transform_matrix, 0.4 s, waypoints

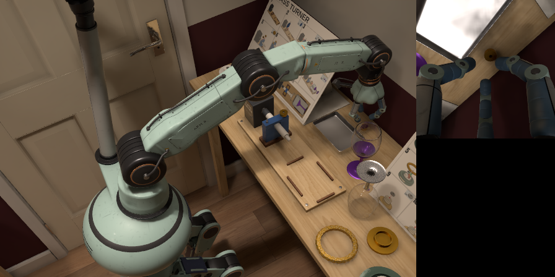R 656 -78 77, 6 0 -100, 98 18 6, 32, tips 0 -24 147, 21 12 147, -21 12 147. Base. Camera -72 -762 1101, 19 63 -75, 90 -42 -13
matrix: -0.182 0.982 0.057 0.656 0.983 0.183 -0.001 -0.078 -0.012 0.056 -0.998 0.077; gripper: 0.032; thumb: 0.000 -0.024 0.147; index: 0.021 0.012 0.147; middle: -0.021 0.012 0.147
base: 0.000 0.000 0.000

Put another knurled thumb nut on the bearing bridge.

matrix: -0.090 0.993 0.082 0.672 0.996 0.090 0.001 -0.077 -0.007 0.082 -0.997 0.024; gripper: 0.033
